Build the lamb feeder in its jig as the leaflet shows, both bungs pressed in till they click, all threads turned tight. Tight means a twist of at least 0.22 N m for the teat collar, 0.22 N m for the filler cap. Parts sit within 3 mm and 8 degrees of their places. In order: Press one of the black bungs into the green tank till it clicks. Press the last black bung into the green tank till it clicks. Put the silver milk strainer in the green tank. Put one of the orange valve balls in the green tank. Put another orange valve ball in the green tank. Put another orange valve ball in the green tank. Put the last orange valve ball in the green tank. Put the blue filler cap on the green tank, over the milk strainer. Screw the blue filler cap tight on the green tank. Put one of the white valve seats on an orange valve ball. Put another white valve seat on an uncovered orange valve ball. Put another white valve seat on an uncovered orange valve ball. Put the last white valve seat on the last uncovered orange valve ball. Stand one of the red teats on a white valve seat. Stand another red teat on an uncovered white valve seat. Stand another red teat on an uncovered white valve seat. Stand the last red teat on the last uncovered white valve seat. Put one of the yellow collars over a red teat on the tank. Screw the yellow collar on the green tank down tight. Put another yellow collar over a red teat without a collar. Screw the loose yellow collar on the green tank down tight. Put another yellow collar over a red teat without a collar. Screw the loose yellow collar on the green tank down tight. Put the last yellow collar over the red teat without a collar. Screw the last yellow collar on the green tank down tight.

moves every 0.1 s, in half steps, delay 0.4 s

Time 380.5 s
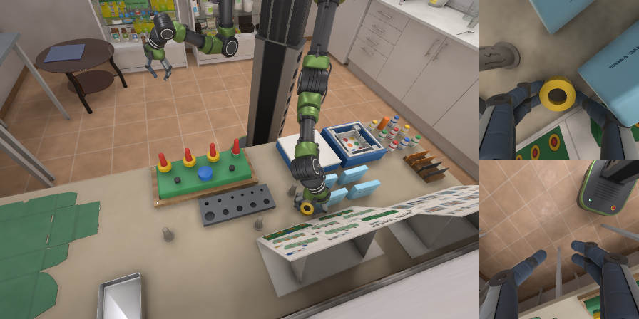C551 R413650500500600500599500485037t500472646i512527647m488526647e490631548 L576697350500600500589500455044t500530645i512469647m488469647e575615440

L467386530500536500500
L447394546500536500500
L428412562500532500500
L414432575500528500500
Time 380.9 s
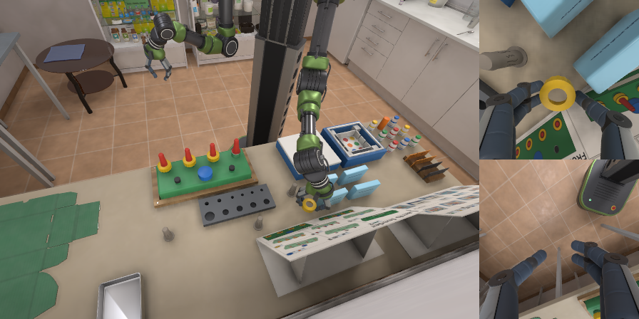C551 R413650500500600500599500485037t500472646i512527647m488526647e490631548 L576685350500600500585500447044t500530645i512469647m488469647e576619446

L403448583502526500500
L400458585502526502500
L398462588502528502500
L398464588502528502500
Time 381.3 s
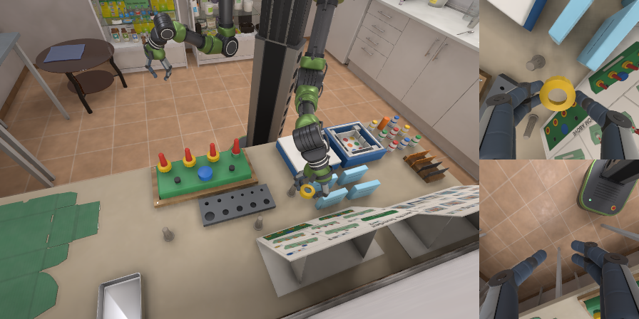C551 R413650500500600500599500485037t500472646i512527647m488526647e490631548 L567669358500600499573499431044t500530645i512469647m488469647e575623455

L396464588500530500500
L398466588500530500500
L398466588500530502500
L398466586502526502500
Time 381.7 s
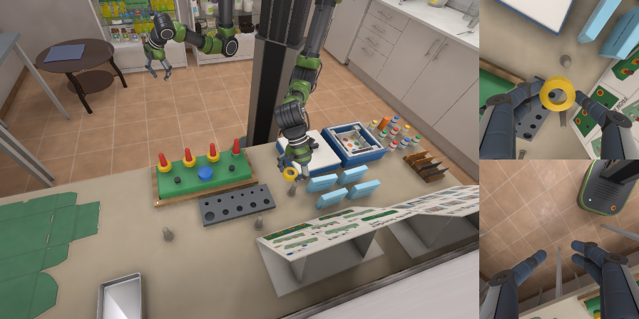C551 R413650501500600500599500485037t500472646i512527647m488526647e490631548 L551661371500600499561500421044t500530645i512469647m488469647e573626464

L398464586
L398464586502504500500
L401466583500494502500
L409472580500488502500
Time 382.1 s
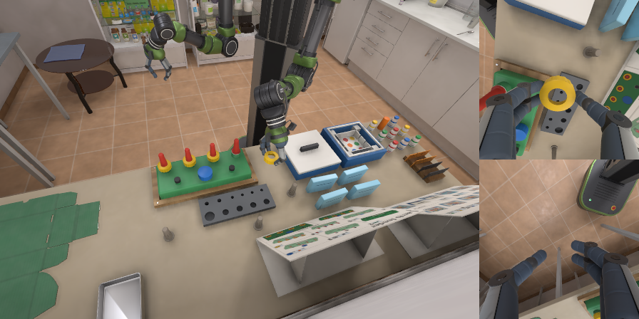C551 R413650501500600500599500485037t500472646i512527647m488526647e490631548 L534656385500600499547499412044t500530645i512469647m488469647e570627470

L419482570500488502500
L435498557502488500500
L455512541502492500500
L476520523
